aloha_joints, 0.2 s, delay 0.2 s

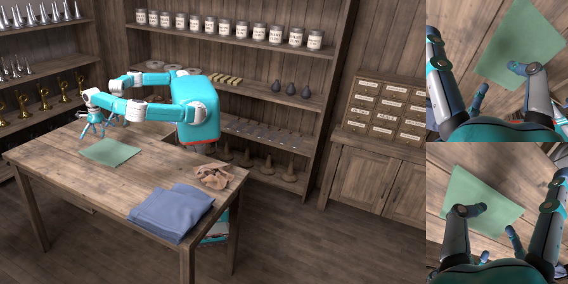R joints 101 12 -62 70 91 -101 -49, 444 69 960, 0 0 -100, -61 79 0, 50, tips 0 -32 123, 96 0 109, 0 32 123, -95 0 110. L joints 103 49 -84 75 -73 91 -5, 553 202 963, 0 1 -100, 63 -78 -1, 50, tips 0 31 123, 96 0 109, 0 -32 123, -96 0 108. Torso joints 344. Base. Camera 266 1740 1774, -18 -85 -50, -98 19 3
[1.796, 0.860, -1.463, 1.314, -1.281, 1.582, -0.080, 0.39, 0.000, 0.031, 0.123, 0.096, 0.000, 0.109, 0.000, -0.032, 0.123, -0.096, 0.000, 0.108, 1.770, 0.209, -1.085, 1.217, 1.595, -1.769, -0.858, 0.40, 0.000, -0.032, 0.123, 0.096, 0.000, 0.109, 0.000, 0.032, 0.123, -0.095, 0.000, 0.110, 0.344, 0.000, 0.000, 0.000]

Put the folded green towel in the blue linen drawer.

[1.711, 0.822, -1.487, 1.289, -1.335, 1.498, -0.105, 0.39, 0.000, 0.031, 0.123, 0.095, 0.000, 0.109, 0.000, -0.032, 0.123, -0.096, 0.000, 0.108, 1.690, 0.174, -1.137, 1.183, 1.524, -1.696, -0.892, 0.40, 0.000, -0.032, 0.123, 0.096, 0.000, 0.109, 0.000, 0.032, 0.123, -0.096, 0.000, 0.109, 0.344, 0.000, 0.000, -0.001]
